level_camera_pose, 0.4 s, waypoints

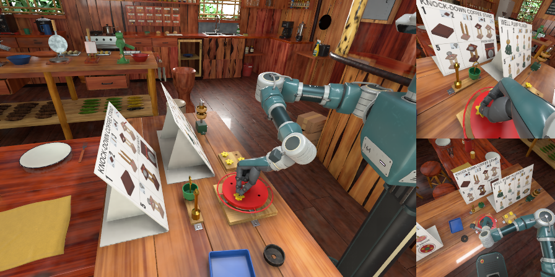R 122 498 506, -29 91 -28, -72 -2 70, 0, tips 16 39 125, 17 50 125, 7 45 64, -10 43 56, -21 42 51. Base. Camera 593, 2 52 85, 100 -4 0
R530625377471591472428498570000t500500500i500500500m500500500r500500500l500500500 B500500500

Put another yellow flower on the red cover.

R532618383471591472428498570023t499479500i498525501m500498510r500497508l501498505
